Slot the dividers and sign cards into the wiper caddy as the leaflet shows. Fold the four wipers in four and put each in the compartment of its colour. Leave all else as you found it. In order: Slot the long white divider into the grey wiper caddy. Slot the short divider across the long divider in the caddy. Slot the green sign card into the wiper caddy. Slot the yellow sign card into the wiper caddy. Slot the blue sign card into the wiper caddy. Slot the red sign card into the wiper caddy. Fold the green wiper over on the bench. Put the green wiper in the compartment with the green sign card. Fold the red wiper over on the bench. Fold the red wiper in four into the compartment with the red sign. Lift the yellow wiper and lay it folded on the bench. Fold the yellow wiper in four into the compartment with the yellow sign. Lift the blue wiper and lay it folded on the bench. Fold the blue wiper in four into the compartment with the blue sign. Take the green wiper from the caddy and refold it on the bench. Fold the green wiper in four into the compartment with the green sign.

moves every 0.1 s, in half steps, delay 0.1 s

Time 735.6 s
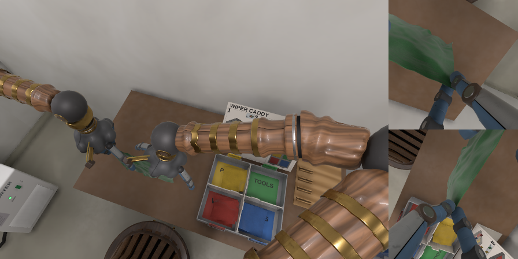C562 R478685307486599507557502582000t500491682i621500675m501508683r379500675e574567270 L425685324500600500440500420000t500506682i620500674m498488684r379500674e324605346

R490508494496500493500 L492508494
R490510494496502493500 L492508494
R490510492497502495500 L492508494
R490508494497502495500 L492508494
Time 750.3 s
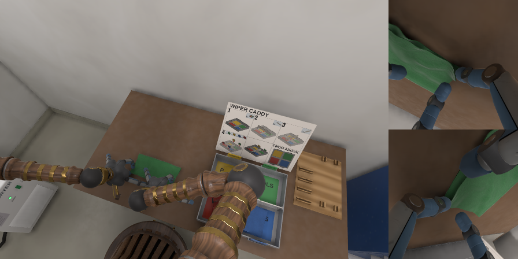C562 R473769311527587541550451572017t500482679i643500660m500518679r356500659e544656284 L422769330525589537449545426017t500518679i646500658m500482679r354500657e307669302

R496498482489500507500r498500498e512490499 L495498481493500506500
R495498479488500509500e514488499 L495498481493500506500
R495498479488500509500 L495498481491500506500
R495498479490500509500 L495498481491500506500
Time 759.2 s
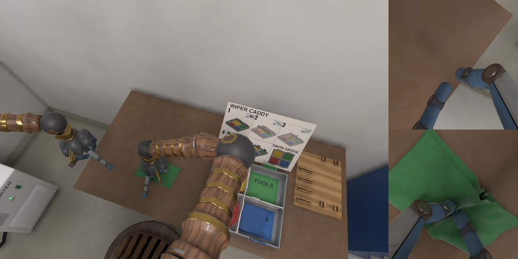C562 R457772331499600500407499536001t500491680i642500661m500511680r357500661e534638300 L380735342500600500446500416016t500518679i646500658m500482679r354500657e288624314

Rt500512493i502500498m500482489r498500498
Rt500523484i499500501m500466476r502500501
Rt500530476i495500504m500454463r505500504
Rt500530477i493500505m500455464r507500505
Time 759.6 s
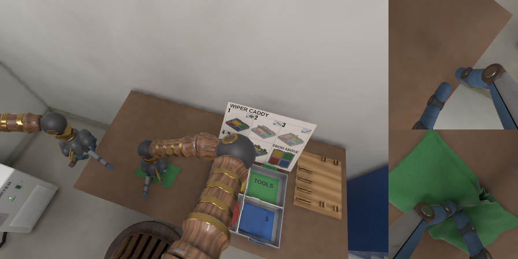C562 R457772331499600500407499536000t500493679i639500663m500511679r363500665e534638300 L381735342500600500446500416016t500518679i646500658m500482679r354500657e288624314

Ri492500506r505500504
Ri492500506r503500502
R503504495i492500505r501500500
R503500495i496500503
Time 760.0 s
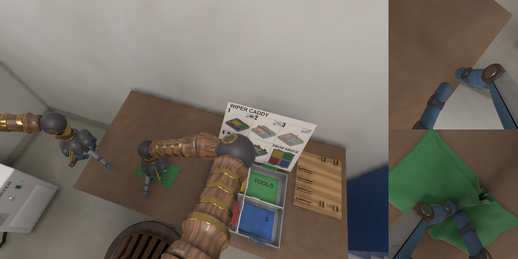C562 R457772331499600500407499536000t500493679i630500671m500511679r372500672e534638300 L380735342500600500446500416016t500518679i646500658m500482679r354500657e288624314

R503496497r499500499
R503490497i498500501
R501484498i500500499
R501480498
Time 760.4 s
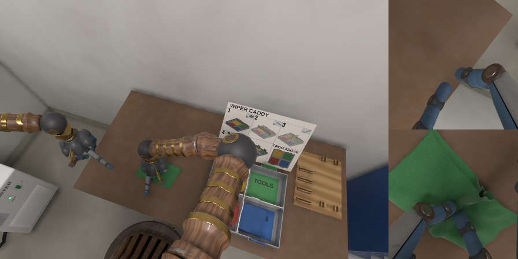C562 R457770331499600500407499536000t500493679i624500674m500511680r376500674e535637300 L381735342500600500446500416016t500518679i646500658m500482679r354500657e288624314

R501480498
R501480498
R501480498i506500496
R500480498
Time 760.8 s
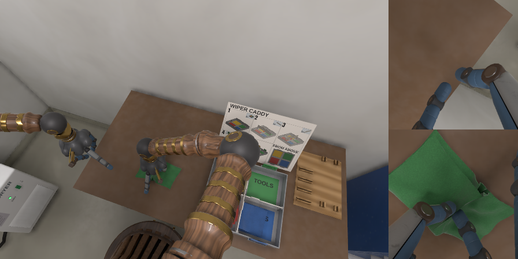C562 R457766331499600500407500536000t500493679i623500675m500511680r376500674e537635300 L380735342500600500446500416016t500518679i646500658m500482679r354500657e288624314

R500482498
R501484498
R501488498
hold
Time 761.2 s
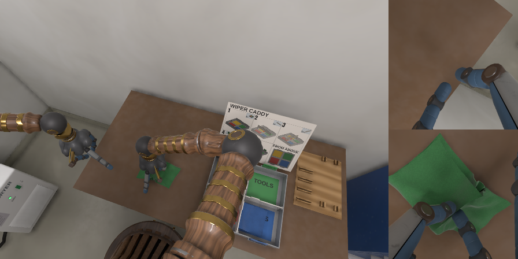C562 R457763331499600500407499536000t500493679i624500674m500511680r376500674e538633301 L380735342500600500446500416016t500518679i646500658m500482679r354500657e288624314

hold
R501498496
Re493494506
R501498498
hold
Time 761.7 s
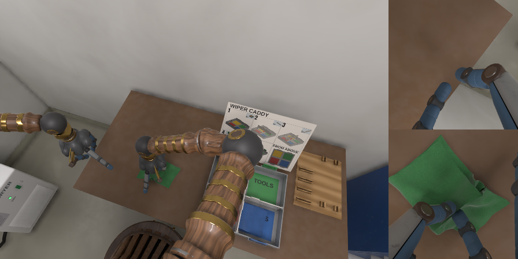C562 R457763331500600500407500536000t500493679i624500674m500511680r376500674e537632301 L381735342500600500446500416016t500518679i646500658m500482679r354500657e288624314

hold
R501494498
R501488498
R501478498
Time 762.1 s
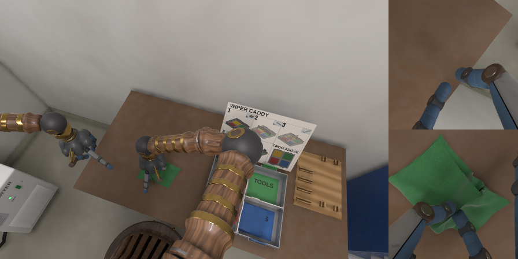C562 R457762331499600500407500536000t500493679i624500674m500511680r376500674e538631301 L381735342500600500446500416016t500518679i646500658m500482679r354500657e288624314

R501470498
R501464498
R501458498
R501456498
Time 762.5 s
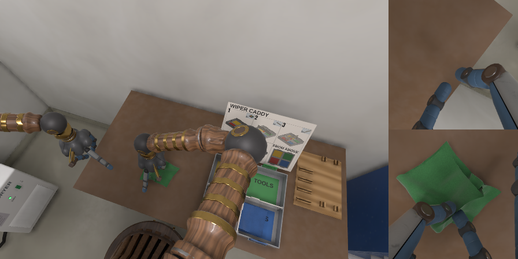C562 R457755331499600500407499536000t500493679i624500674m500511680r376500674e540627301 L381735342500600500446500416016t500518679i646500658m500482679r354500657e288624314

R501458498500498500500e507470504
R503458497e507468504
R503458495e509472502
R507458496e510474500
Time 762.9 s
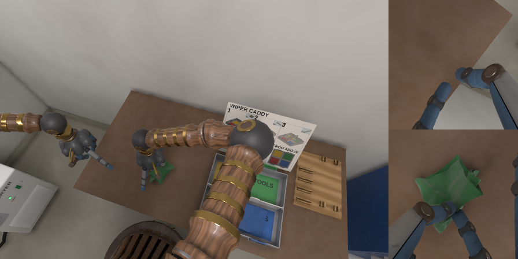C562 R458745331499600500406499535000t500493679i624500674m500511680r376500674e543620302 L380735342500600500446500416016t500518679i646500658m500482679r354500657e288624314

R511458495e510472500
R517460494500498500500
R523466495
R529468493
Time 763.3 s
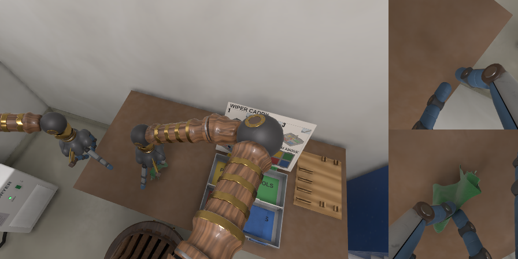C562 R460737331499600501406499534000t500493679i624500674m500511680r376500674e547613300 L380735342500600500446500416016t500518679i646500658m500482679r354500657e288624314

R531472491498498500500
R533472492
R535474492
R535476490
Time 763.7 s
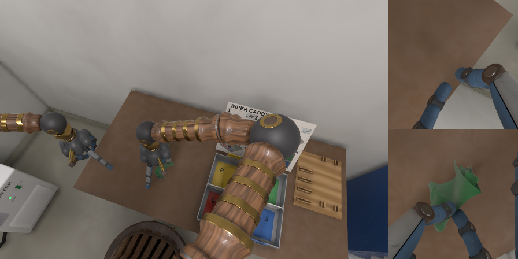C562 R467730330499600500406499534000t500493679i624500674m500511680r376500674e554608296 L381735342500600500446500416016t500518679i646500658m500482679r354500657e288624314

R537476491500498500500e521474485
R535476492
R535476492
R535476492
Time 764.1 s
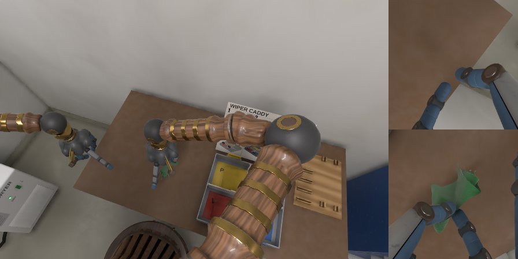C562 R475725328499600500405499533000t500493679i624500674m500511680r376500674e560603292 L380735342500600500446500416016t500518679i646500658m500482679r354500657e288624314

R535476490500498500500
R531478491
R527480494
R519486495e508486492
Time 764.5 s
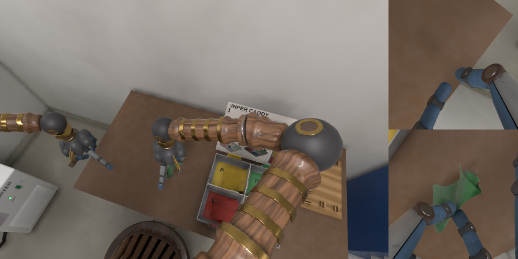C562 R482720327499600500405499532000t500493679i624500674m500511680r376500674e565598287 L381735342500600500446500416016t500518679i646500658m500482679r354500657e288624314

R511492495e501490498
R505496497
R503498497
hold
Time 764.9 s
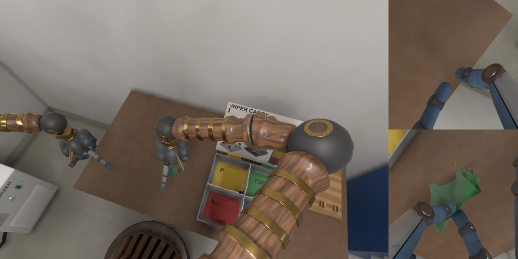C562 R484719327499600500405499532000t500493679i624500674m500511679r376500674e566597286 L380735342500600500446500416016t500518679i646500658m500482679r354500657e288624314

hold
hold
hold
hold
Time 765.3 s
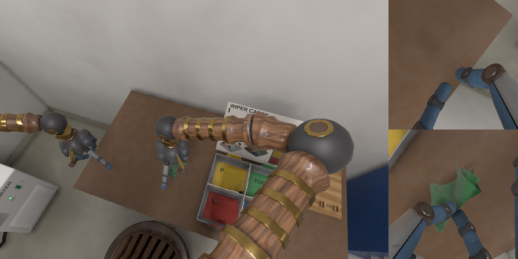C562 R484719327499600500405499532000t500493679i624500674m500511679r376500674e566597286 L381735342500600500446500416016t500518679i646500658m500482679r354500657e288624314

hold
hold
hold
hold
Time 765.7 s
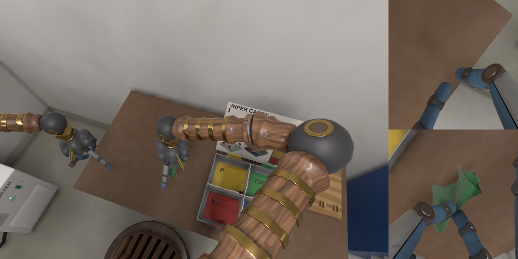C562 R484719327499600500405499532000t500493679i624500674m500511679r376500674e566597286 L381735342500600500446500416016t500518679i646500658m500482679r354500657e288624314

hold
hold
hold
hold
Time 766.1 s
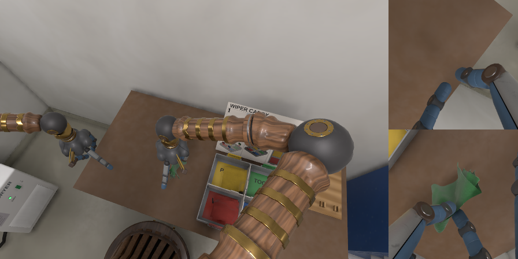C562 R484719327499600500405499532000t500493679i624500674m500511679r376500674e566597286 L381735342500600500446500416016t500518679i646500658m500482679r354500657e288624314

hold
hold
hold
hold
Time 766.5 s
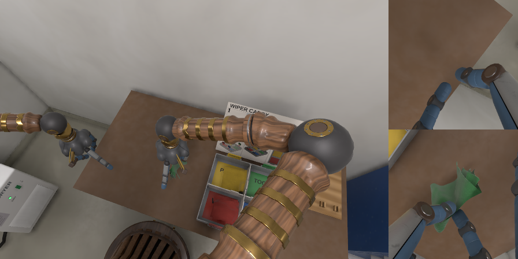C562 R484719327499600500405499532000t500493679i624500674m500511679r376500674e566597286 L381735342500600500446500416016t500518679i646500658m500482679r354500657e288624314

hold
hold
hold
R507498496
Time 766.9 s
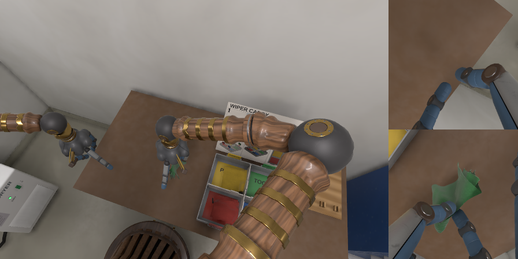C562 R484719327499600500405499532000t500493679i624500674m500511679r376500674e566597286 L381735342500600500446500416016t500518679i646500658m500482679r354500657e288624314

R517496494
R531492491
R545488490
R555486487e527480467
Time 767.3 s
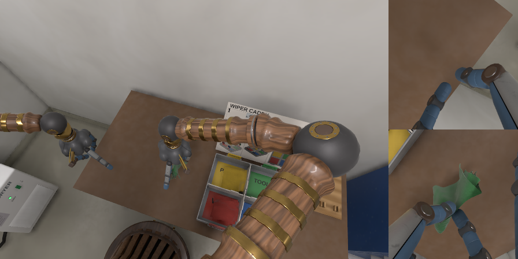C562 R489718326499600500405499532000t500493679i624500674m500511680r376500674e570595282 L380735342500600500446500416016t500518679i646500658m500482679r354500657e288624314

R561486488e527476465
R563484487
R563484487
R563486487
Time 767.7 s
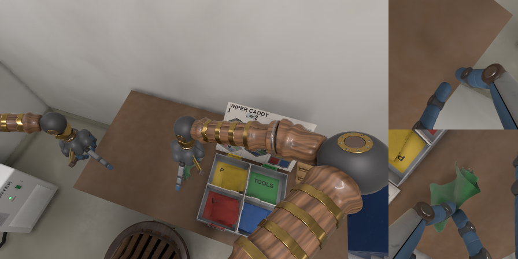C562 R502714324499600500405499532000t500493679i624500674m500511680r376500674e578589272 L381735342500600500446500416016t500518679i646500658m500482679r354500657e288624314

R563488487e522480462
R563488487
R563490487
R562492485
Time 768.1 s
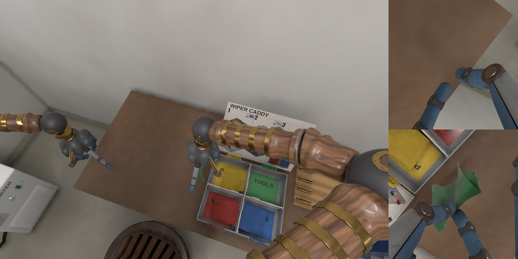C562 R516712322499600500405499532000t500493679i624500674m500511680r376500674e584585262 L381735342500600500446500416016t500518679i646500658m500482679r354500657e288624314

R562494483500500498500e520486461
R562496483e515486466
R562498483e518490461
R562498483e517494459
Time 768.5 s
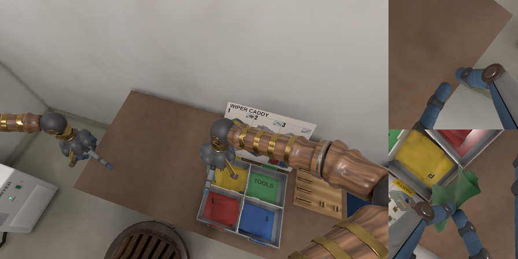C562 R530711319500600500405500532000t500493679i624500674m500511680r376500674e588582252 L381735342500600500446500416016t500518679i646500658m500482679r354500657e288624314

R562500483e516494461
R561502481e514496462
R564500483e512498464
R564500483e511498467
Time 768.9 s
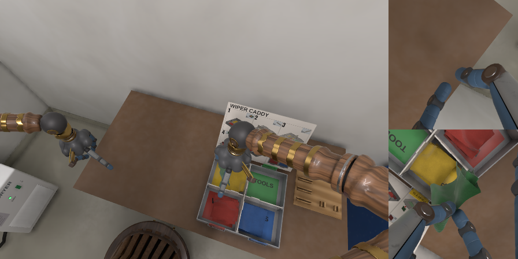C562 R544712316499600500405500532000t500493679i624500674m500511680r376500674e592581243 L381735342500600500446500416016t500518679i646500658m500482679r354500657e288624314

R562498483e512496462
R559500482e509500467
R559500482e509500467
R562500483e509502467
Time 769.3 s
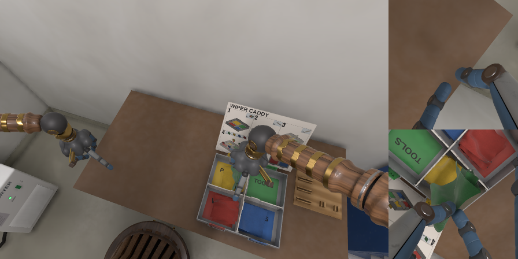C562 R558712313499600500405500532000t500493679i624500674m500511680r376500674e594580234 L381735342500600500446500416016t500518679i646500658m500482679r354500657e288624314

R562500483e506502474
R559500482e506504474
R560500484e506506474
R561500481e505506476
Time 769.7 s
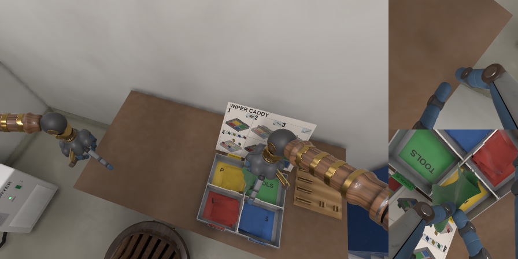C562 R572712309499600500405499532000t500493679i624500674m500511680r376500674e596580227 L381735342500600500446500416016t500518679i646500658m500482679r354500657e288624314

R561500481e505508476
R562500483e505510476
R560500484e504508481
R560500484e503506485
